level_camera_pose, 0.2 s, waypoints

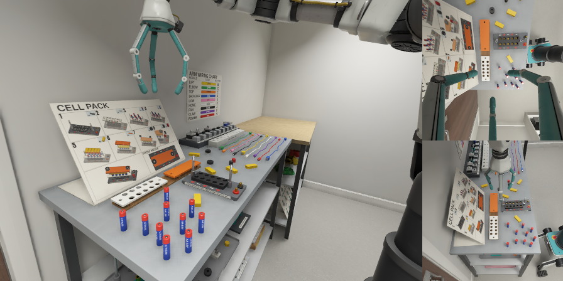R -138 9 520, 0 100 0, 49 0 -87, 82, tips 0 -48 200, 41 24 199, -41 24 199. Base. Camera 325, 1 27 96, 100 -5 0
R466502380500600500549500413082t500500500i500500500m500500500 B500500500

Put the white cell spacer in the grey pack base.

R466507380500600499549499413083 B500501500
